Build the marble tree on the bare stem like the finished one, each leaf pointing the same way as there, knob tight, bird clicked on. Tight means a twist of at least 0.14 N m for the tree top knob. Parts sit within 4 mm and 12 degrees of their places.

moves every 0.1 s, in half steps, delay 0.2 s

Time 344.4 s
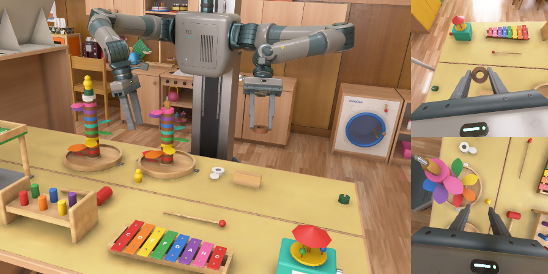C522 R443614546523597495471501404054e396528628 L547597522492579439401500512048e630529596

R518608456496526498500e564584473 L352434588500544500500
R516588470496518498500e552572481 L350438589501544502500
R512566482 L349446591501546502500
R508546490496506501500 L347452592501546502500
R502526496 L347460592500546500500
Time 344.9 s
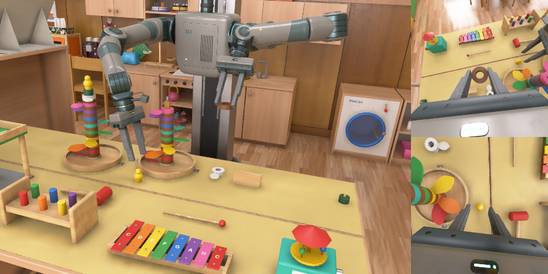C522 R446637535523597489452501412054e408546622 L517584539475579444409500541048e619519589

L349468591500546500500e397456457
L356480588500544500500e395462461
R501498502500500500500 L366490584500540500500
L382500572501536502500
L398510564501530502500
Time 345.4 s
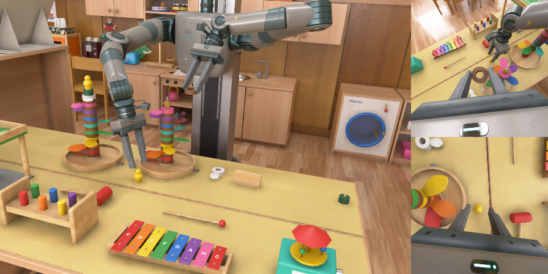C522 R447642534522597487450500413054e410551622 L487577556459579454426501567048e600510580

L421522550501524502500
L440528539501518502500
L461528525500512500500
L479526515
hold
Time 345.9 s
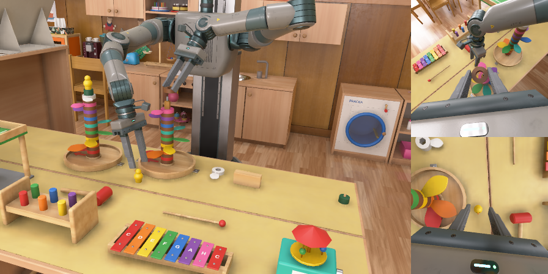C522 R447642534522597487450500413054e411551621 L470581567451579463439500579048e584509574

L496508505498502501500
L499502503
hold
hold
hold
